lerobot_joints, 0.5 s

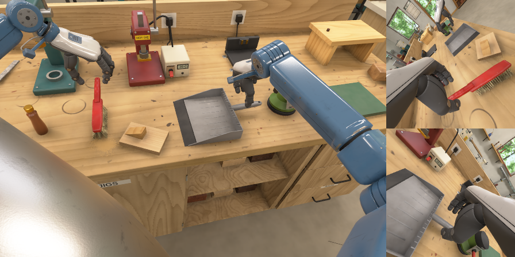R joints 69 24 -75 86 50 -60 15, 852 12 102, 14 -13 -98, 71 71 1, 62, tips 21 25 176, 30 108 178, 6 108 178, -18 109 173, -39 112 155. L joints -7 55 19 117 75 -78 -33, 576 507 125, 10 9 -99, -71 70 -1, 63, tips 21 -24 176, 30 -108 178, 5 -109 178, -18 -109 173, -39 -112 155. Torso joints 461. Camera 127 -165 706, 59 31 -75, 53 -85 6
{"right_j1.pos": 69.1, "right_j2.pos": 23.9, "right_j3.pos": -75.3, "right_j4.pos": 85.8, "right_j5.pos": 50.4, "right_j6.pos": -60.1, "right_j7.pos": 14.6, "right_grip.pos": 46, "right_thumb_x.pos": 21.0, "right_thumb_y.pos": 24.6, "right_thumb_z.pos": 176.5, "right_index_x.pos": 29.7, "right_index_y.pos": 108.3, "right_index_z.pos": 178.2, "right_middle_x.pos": 5.8, "right_middle_y.pos": 108.1, "right_middle_z.pos": 177.8, "right_ring_x.pos": -17.6, "right_ring_y.pos": 109.3, "right_ring_z.pos": 172.7, "right_little_x.pos": -39.2, "right_little_y.pos": 112.0, "right_little_z.pos": 155.2, "left_j1.pos": -6.7, "left_j2.pos": 54.6, "left_j3.pos": 19.4, "left_j4.pos": 116.8, "left_j5.pos": 74.9, "left_j6.pos": -77.8, "left_j7.pos": -33.2, "left_grip.pos": 46, "left_thumb_x.pos": 21.5, "left_thumb_y.pos": -24.4, "left_thumb_z.pos": 176.2, "left_index_x.pos": 29.6, "left_index_y.pos": -107.8, "left_index_z.pos": 177.8, "left_middle_x.pos": 5.4, "left_middle_y.pos": -108.7, "left_middle_z.pos": 177.7, "left_ring_x.pos": -17.6, "left_ring_y.pos": -109.4, "left_ring_z.pos": 172.6, "left_little_x.pos": -39.3, "left_little_y.pos": -111.8, "left_little_z.pos": 155.2, "t1.pos": 461.3}

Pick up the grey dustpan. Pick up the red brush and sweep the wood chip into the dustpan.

{"right_j1.pos": 68.3, "right_j2.pos": 23.6, "right_j3.pos": -75.5, "right_j4.pos": 84.9, "right_j5.pos": 50.4, "right_j6.pos": -59.5, "right_j7.pos": 14.2, "right_grip.pos": 42, "right_thumb_x.pos": 21.0, "right_thumb_y.pos": 28.1, "right_thumb_z.pos": 176.5, "right_index_x.pos": 29.7, "right_index_y.pos": 104.3, "right_index_z.pos": 178.2, "right_middle_x.pos": 5.8, "right_middle_y.pos": 104.6, "right_middle_z.pos": 177.8, "right_ring_x.pos": -17.6, "right_ring_y.pos": 105.9, "right_ring_z.pos": 172.7, "right_little_x.pos": -39.2, "right_little_y.pos": 109.4, "right_little_z.pos": 155.2, "left_j1.pos": -6.7, "left_j2.pos": 54.1, "left_j3.pos": 18.1, "left_j4.pos": 115.7, "left_j5.pos": 74.2, "left_j6.pos": -76.8, "left_j7.pos": -34.3, "left_grip.pos": 44, "left_thumb_x.pos": 21.5, "left_thumb_y.pos": -26.9, "left_thumb_z.pos": 176.2, "left_index_x.pos": 29.6, "left_index_y.pos": -105.3, "left_index_z.pos": 177.8, "left_middle_x.pos": 5.4, "left_middle_y.pos": -105.7, "left_middle_z.pos": 177.7, "left_ring_x.pos": -17.6, "left_ring_y.pos": -105.9, "left_ring_z.pos": 172.6, "left_little_x.pos": -39.3, "left_little_y.pos": -108.8, "left_little_z.pos": 155.1, "t1.pos": 461.2}
